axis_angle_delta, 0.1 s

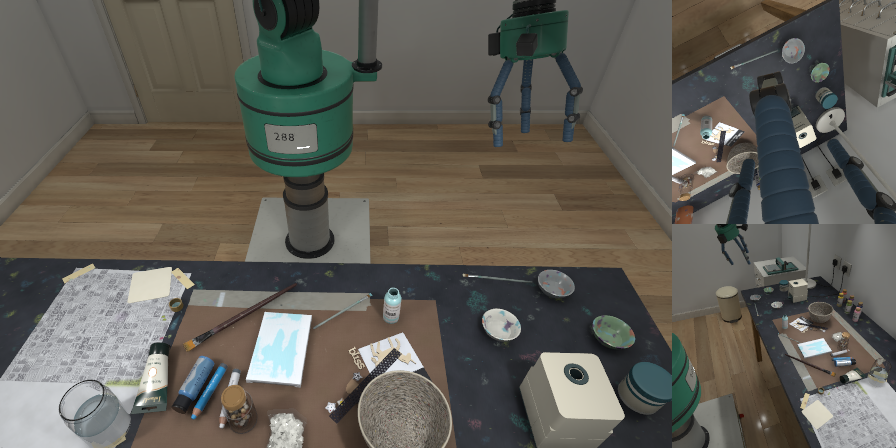R 510 494 344, 34 13 -93, -32 95 2, 111. Camera 1183 185 750, -73 -5 -68, -4 100 -2

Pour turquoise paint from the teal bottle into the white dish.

position: 0.9 -1.4 -0.8; rotation: 0.35 0.13 -0.93 12.4; gripper: 8.2
